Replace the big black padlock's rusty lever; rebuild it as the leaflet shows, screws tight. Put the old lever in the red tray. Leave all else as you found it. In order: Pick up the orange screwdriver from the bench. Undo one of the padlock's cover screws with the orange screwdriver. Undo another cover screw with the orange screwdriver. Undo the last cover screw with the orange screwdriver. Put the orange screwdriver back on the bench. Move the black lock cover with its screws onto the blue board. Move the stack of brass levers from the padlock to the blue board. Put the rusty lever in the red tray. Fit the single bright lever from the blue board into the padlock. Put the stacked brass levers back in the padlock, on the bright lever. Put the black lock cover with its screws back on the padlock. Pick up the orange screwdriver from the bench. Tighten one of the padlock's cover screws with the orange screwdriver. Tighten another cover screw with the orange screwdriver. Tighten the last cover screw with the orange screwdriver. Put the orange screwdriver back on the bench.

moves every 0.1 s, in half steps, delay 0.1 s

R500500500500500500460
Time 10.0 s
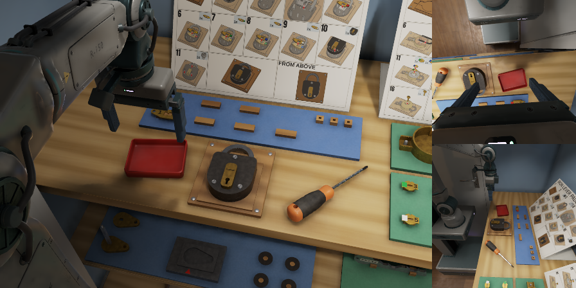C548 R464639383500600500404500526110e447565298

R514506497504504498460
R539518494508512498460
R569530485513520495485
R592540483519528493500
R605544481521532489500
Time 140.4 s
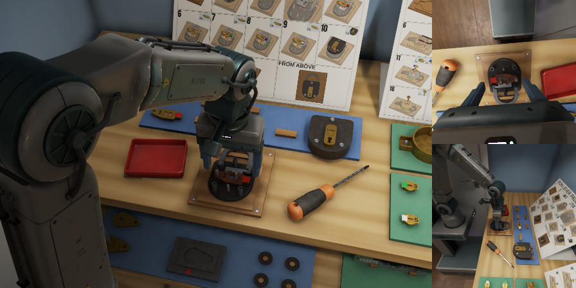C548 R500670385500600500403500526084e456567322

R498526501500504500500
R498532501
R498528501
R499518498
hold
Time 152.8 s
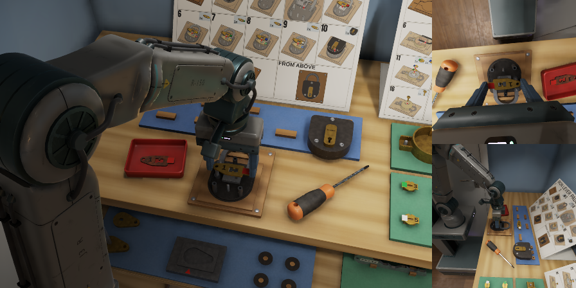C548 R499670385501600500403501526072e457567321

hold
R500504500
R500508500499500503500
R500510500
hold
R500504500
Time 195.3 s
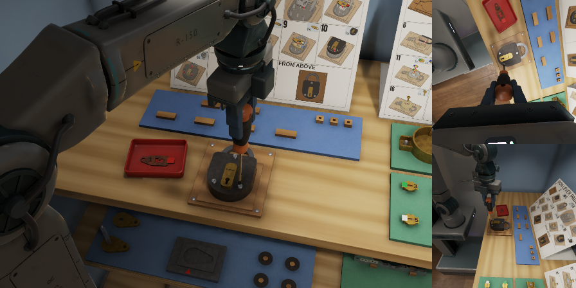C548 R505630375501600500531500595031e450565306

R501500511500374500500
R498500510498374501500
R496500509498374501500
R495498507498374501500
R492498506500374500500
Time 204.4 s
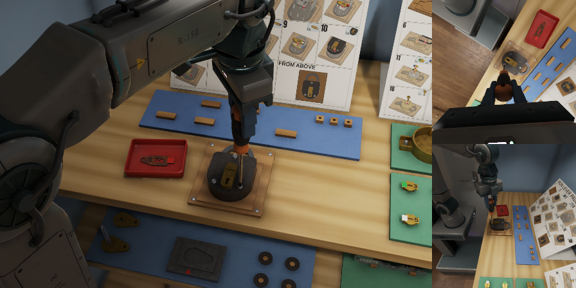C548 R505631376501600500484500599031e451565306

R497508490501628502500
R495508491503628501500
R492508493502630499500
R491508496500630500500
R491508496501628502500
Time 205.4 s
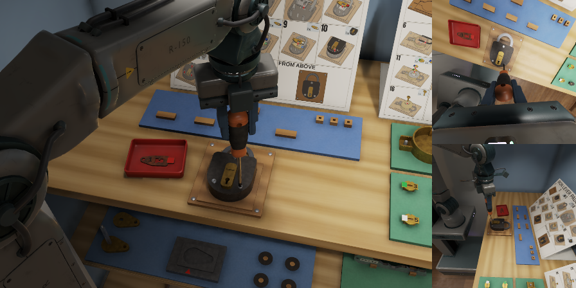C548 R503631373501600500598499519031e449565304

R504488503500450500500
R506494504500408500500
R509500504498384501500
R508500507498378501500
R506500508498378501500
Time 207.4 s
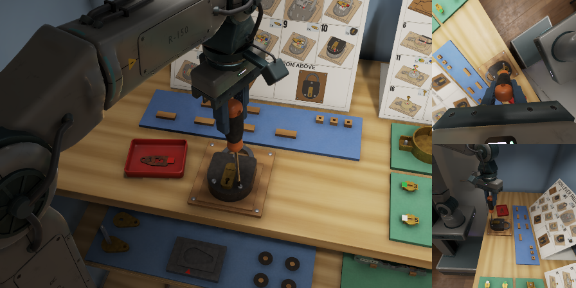C548 R500630377501600500448500414031e450565304

R497500490500378500500
R500502491500386500500
R501506493500424500500
R501514497
R500512500
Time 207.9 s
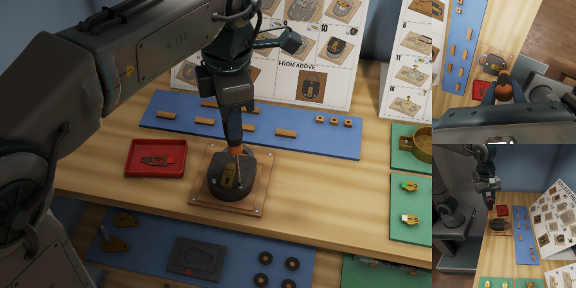C548 R500631375501600500522500402031e450565302

R500508500
R500508500498500501500
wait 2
R500508504498544501500
R499508507498588501500
R500508509500612500500
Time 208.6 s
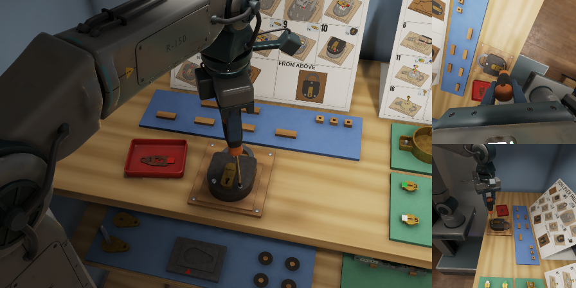C548 R500631376501600500504500400031e450565303

R502508508501614502500
R504508507501614502500
R505508509499614503500
R505508506501614502500
R506508504501614502500
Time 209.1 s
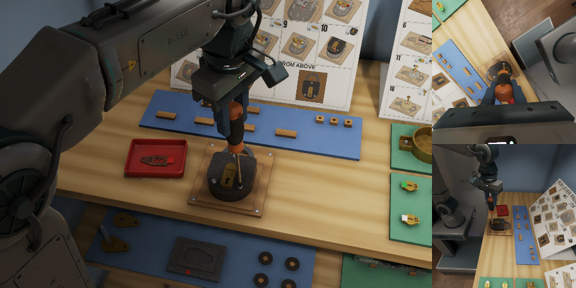C548 R501631378502600500419501441031e451565305

R508508503501614502500
R507508501501614502500
R508508498501614502500
R508508498501606502500
R504508500499570503500
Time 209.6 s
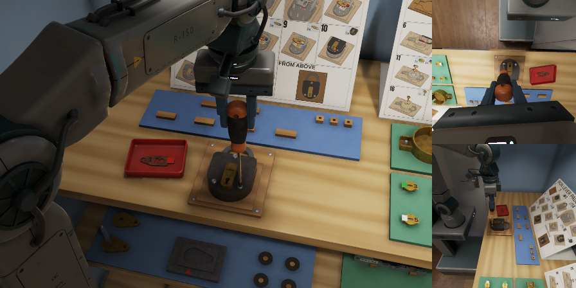C548 R503631378502600500406502534031e451565307

R500508500499530503500
R497508499501508502500
hold
R500508500499508503500
R502508499499536503500
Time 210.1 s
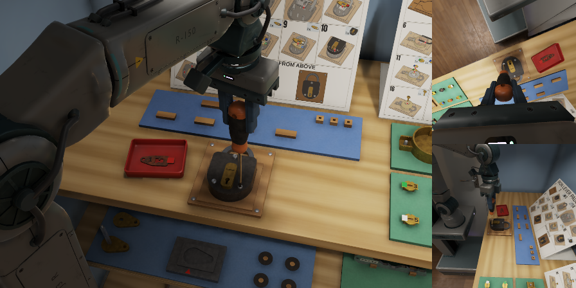C548 R504631378502600500416501553031e451565307

R503508496501568502500
R502508495501586502500
R502508495501592502500
R502508495501592502500
R499508494501588502500
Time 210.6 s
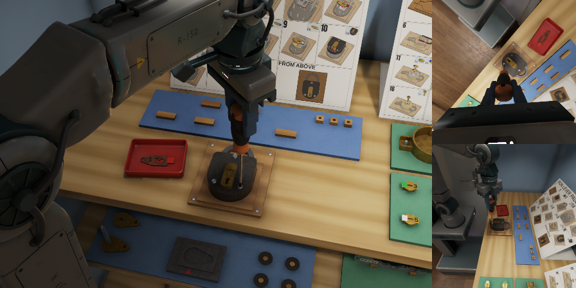C548 R505631377502600500461501592031e451565307

R500508496501558502500
R499508498501526502500
hold
hold
R499508498501532502500
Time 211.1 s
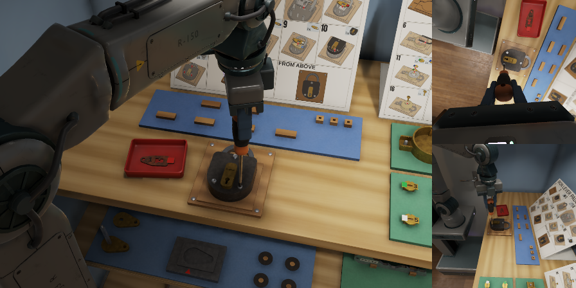C548 R505631376501600500492500600031e451565306

R498508496501554502500
R499508498501546502500
hold
hold
hold
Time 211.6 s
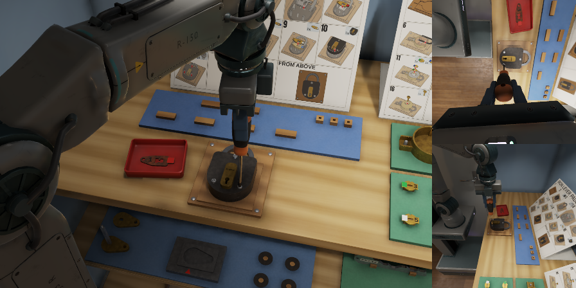C548 R505631376501600500516500599031e450565306

R499508503501486502500
R500508504501470502500
R499508503500474500500
R499504503500488500500
R498488501
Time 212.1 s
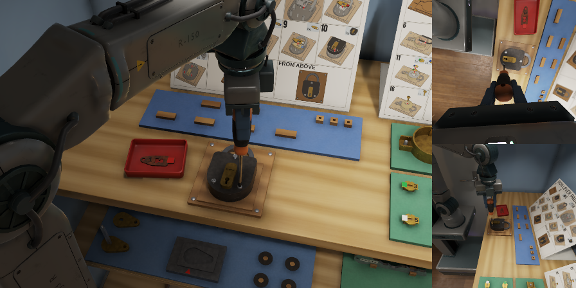C548 R505631376501600500501500600031e451565306

R498472501501494502500
R495470503501464502500
R492484506500430500500
R488496513498404501500
R484500513498394501500
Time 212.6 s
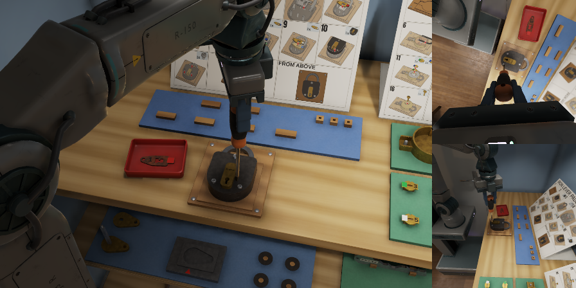C548 R504627377501600500468500595031e451565306

R483500511500390500500
R480500510500388500500
R479500508500386500500
R479502506498386501500
R479502504500388500500
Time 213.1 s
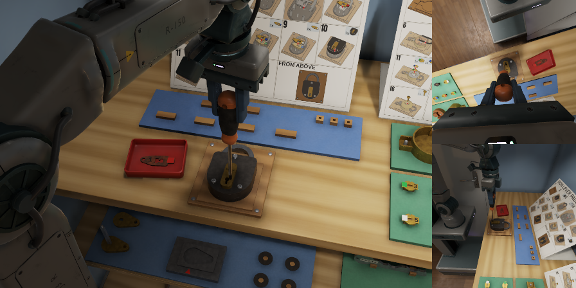C548 R499627380500600500404500526031e450565305

R479500502500388500500
R478500500500388500500
R479500499498388501500
R481500498498388501500
R482500496500386500500
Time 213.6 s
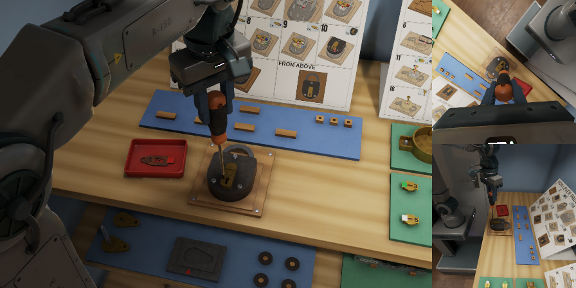C548 R493627380500600500425500434031e449565303

R482500496500386500500
R484502495500388500500e491500491
R487502496500388500500
R490500494500394500500
R493498495500430500500
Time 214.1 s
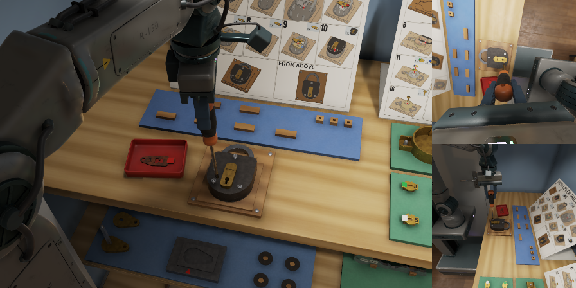C548 R489628379501600500514500401031e448565300

R497500499
hold
R502500499500500500500
hold
R500500500
hold
R498504501
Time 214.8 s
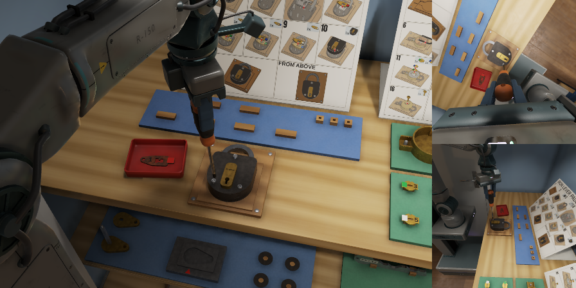C548 R489628378501600500535500406031e448565300

R498510501498498501500
R498514501
R498514501
R499512498
R501510497
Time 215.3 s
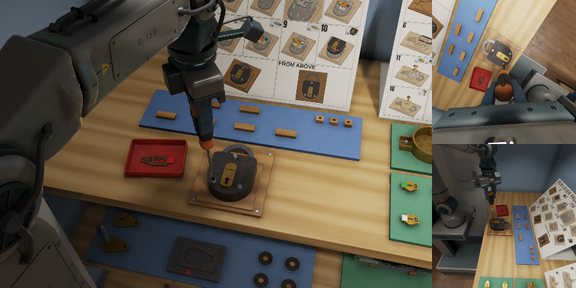C548 R488630379500600500536500407031e448565300

hold
hold
R500508504498550501500
R497508508498600501500
R499508512498626501500
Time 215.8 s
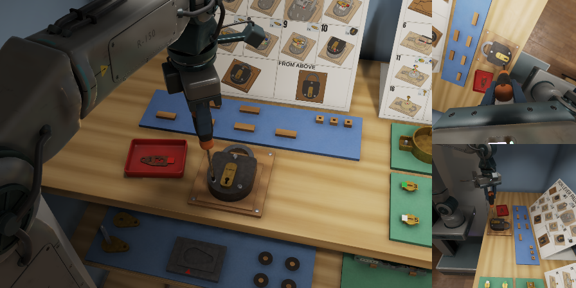C548 R488630379500600501504501400031e448565300

R501508511498626501500
R505506509500628500500
R505506506500628500500
R507506505500628500500
R509506504498626501500
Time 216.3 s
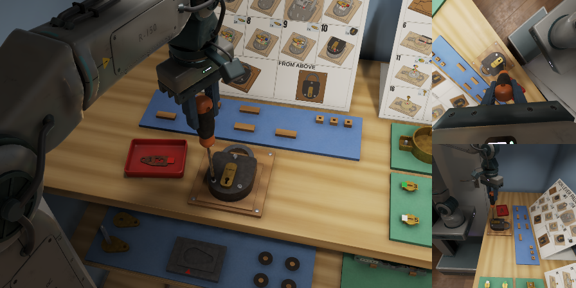C548 R489630382501600501412501452031e448565303

R510506502499628503500
R509506500501628502500
R507506496500628500500
R507506496498626501500
R508506494499628503500
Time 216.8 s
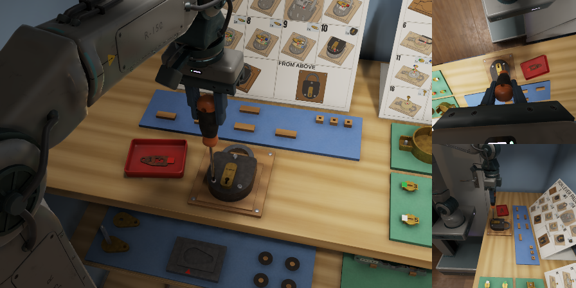C548 R492631382501600500418501557031e448565304

R506506490501628502500
R502506490500628500500
R499506489500628500500
R499506489501628502500
R497506490501626502500
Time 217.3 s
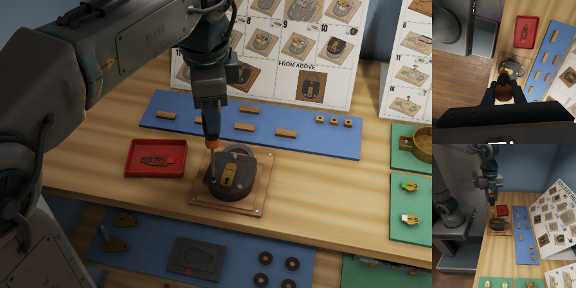C548 R493631379501600500515500599031e447565303

R494506492501626502500
R492506493500628500500
R490506494500628500500
R491506496500620500500
R495496498501578502500
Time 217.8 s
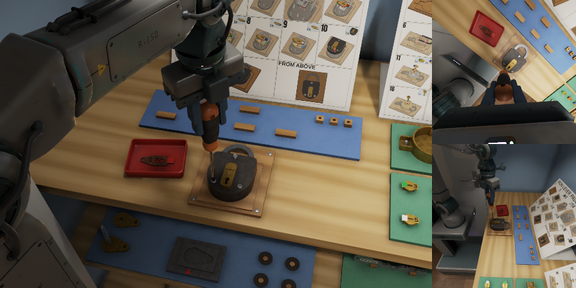C548 R491631377501600500595499532031e445565302

R497488499501524502500
R503488501498458501500
R506494504498406501500
R510500506498380501500
R508500507501374502500
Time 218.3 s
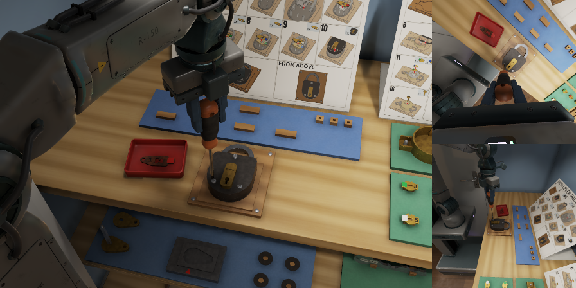C548 R492629378500600499575500567031e446565302

R506500508501374502500
R503500510500374500500
R501500511500374500500
R498498510500374500500
R498498510498374501500
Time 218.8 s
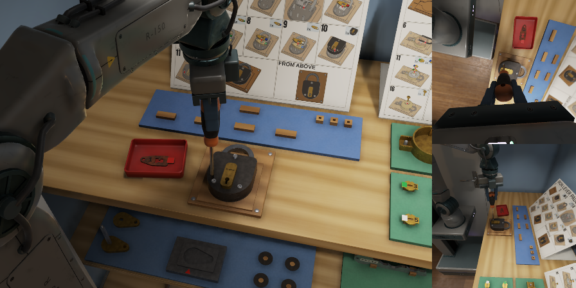C548 R493629380500600500474500597031e448565304

R496500509498374501500
R493500508500374500500
R491500505500374500500
R490500503500372500500
R489500501498372501500
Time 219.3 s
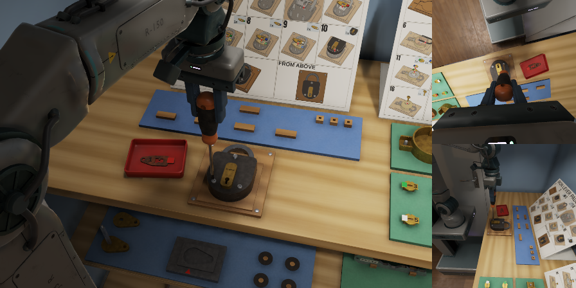C548 R491629382500600500402500519031e449565304

R490498498498374501500
R491498496498374501500
R491500496501374502500
R492500493501374502500
R495500491500374500500
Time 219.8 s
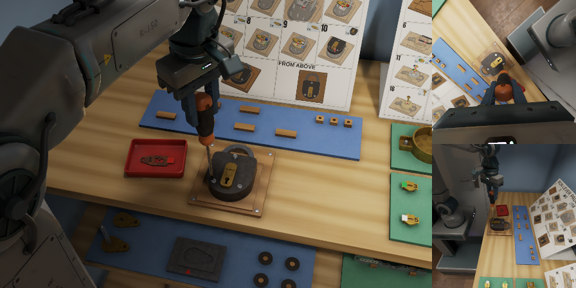C548 R488629381500600500439500421031e448565302

R497500490500374500500
R499500489500374500500
R499500489500382500500
R501506493500422500500
R501514497
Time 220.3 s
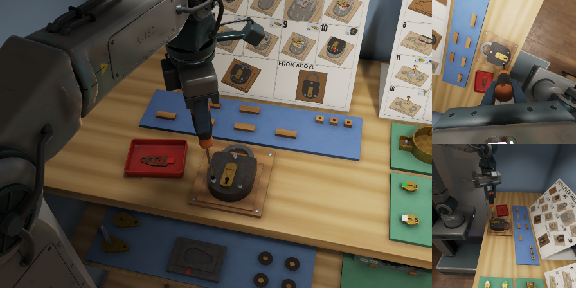C548 R488630379500600500532500405031e448565299

R500514500498494501500
hold
R500506500498500501500
hold
hold
R500506504498550501500
